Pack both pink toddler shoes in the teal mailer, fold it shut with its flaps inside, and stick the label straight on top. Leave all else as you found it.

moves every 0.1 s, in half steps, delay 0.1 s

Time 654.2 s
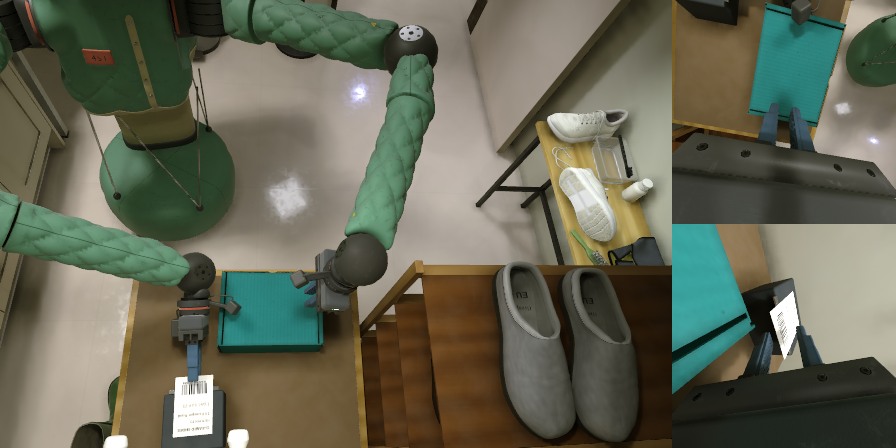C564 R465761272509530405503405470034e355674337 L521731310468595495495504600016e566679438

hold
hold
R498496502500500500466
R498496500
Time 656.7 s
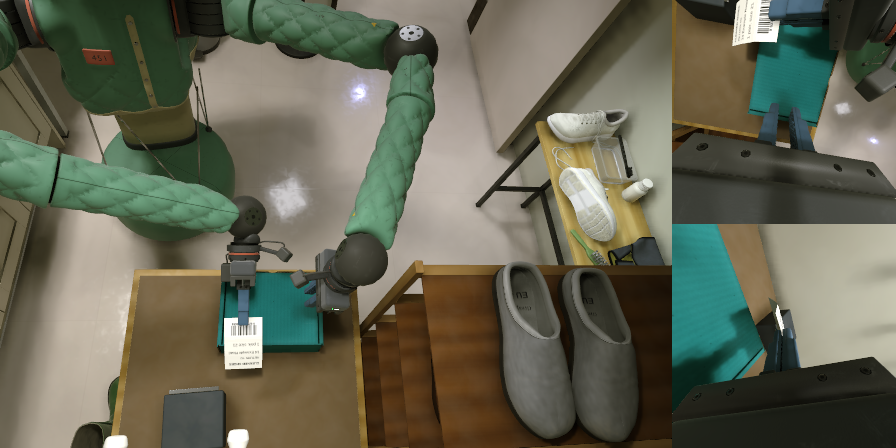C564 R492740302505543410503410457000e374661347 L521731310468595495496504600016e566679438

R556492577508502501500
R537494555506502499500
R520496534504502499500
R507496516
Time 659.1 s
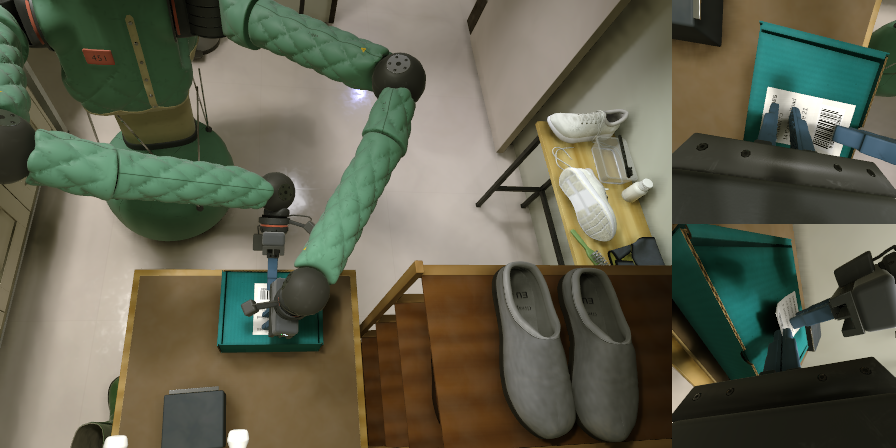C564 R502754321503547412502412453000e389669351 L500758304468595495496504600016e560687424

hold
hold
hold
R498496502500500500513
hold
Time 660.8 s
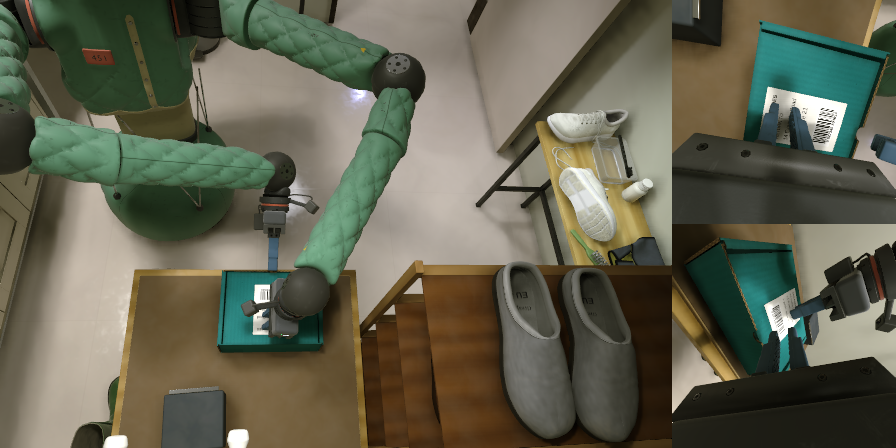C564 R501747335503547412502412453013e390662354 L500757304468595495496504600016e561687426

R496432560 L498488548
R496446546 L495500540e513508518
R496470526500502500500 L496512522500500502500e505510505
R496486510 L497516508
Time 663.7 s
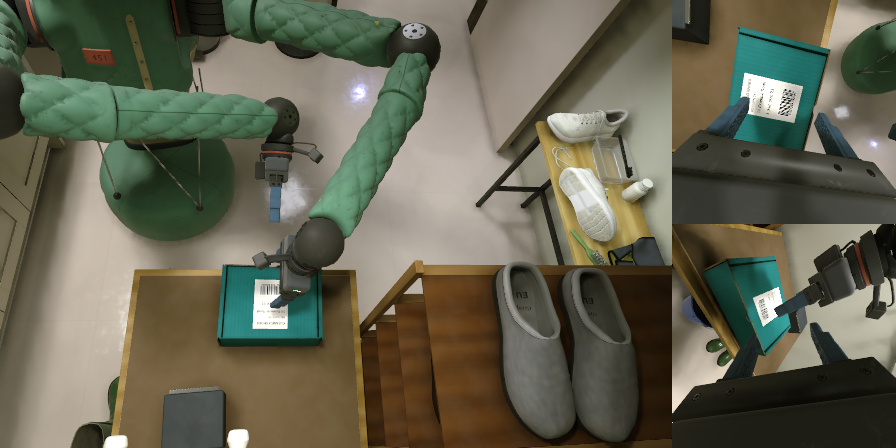C564 R501728352503547412502412453070e390652360 L505737323467594494496505600092e570680446

R498498502 L508464524
L504480513
hold
hold
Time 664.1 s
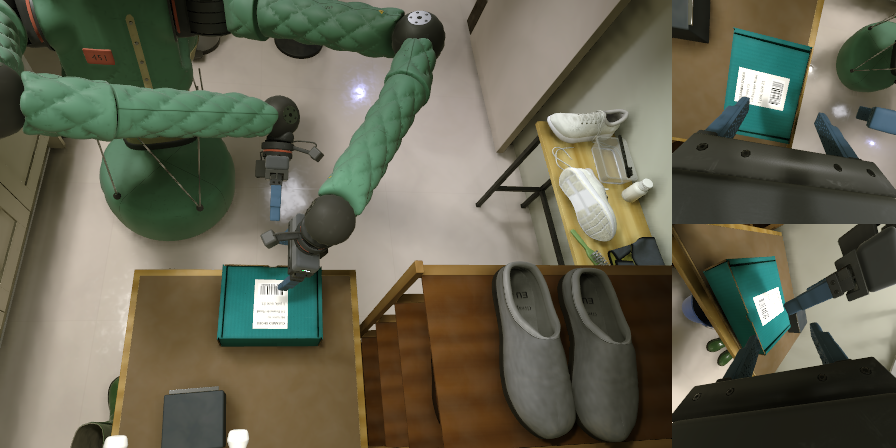C564 R501728352502547412502412453070e390652360 L507730328467594494496505600092e571679449

hold
hold
hold
hold
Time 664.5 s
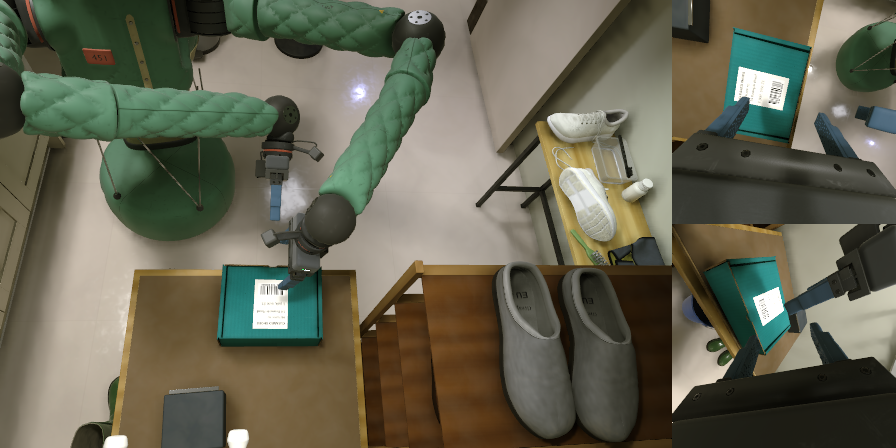C564 R501728352502547412502412453070e390652360 L507730328467594495496505600092e571679449

hold
hold
hold
hold
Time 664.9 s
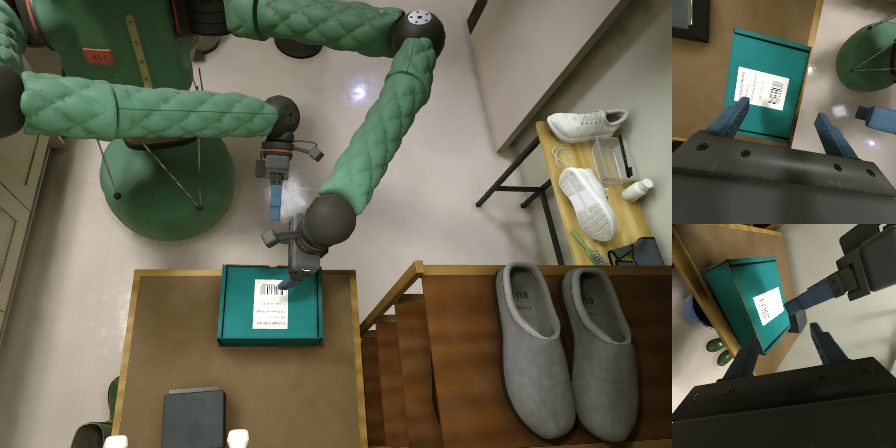C564 R501728352502547412502412453070e390652360 L507730328467594495496505600092e571679449

done
